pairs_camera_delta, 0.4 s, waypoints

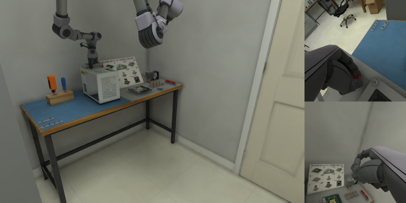R 32 -485 1227, -44 56 70, 3 -77 63, 0, tips 33 78 95, 26 110 121, 5 40 64, -11 38 58, -27 36 55. L -500 -285 1529, -11 86 50, -28 -51 81, 6, tips 16 -36 124, 21 -57 125, 5 -56 124, -12 -43 56, -28 -41 51. Base. Camera 1353, 1 -92 -38

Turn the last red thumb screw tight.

R: position x=+1 y=+0 z=+0 thumb thumb_x=+0 thumb_y=+0 thumb_z=+0 index index_x=+0 index_y=+0 index_z=+0 middle middle_x=+0 middle_y=+0 middle_z=+0 ring ring_x=+0 ring_y=+0 ring_z=+0 little little_x=+0 little_y=-1 little_z=+1 | L: position x=+1 y=+0 z=-1 rotation rx=-0.1 ry=-0.4 rz=+0.4 grip=+2 thumb thumb_x=+0 thumb_y=+1 thumb_z=+0 index index_x=+0 index_y=-1 index_z=+0 middle middle_x=+0 middle_y=-1 middle_z=+0 ring ring_x=+0 ring_y=+1 ring_z=+1 little little_x=+0 little_y=+1 little_z=+0 | base forward=+0 left=+1 turn_left=+0.0
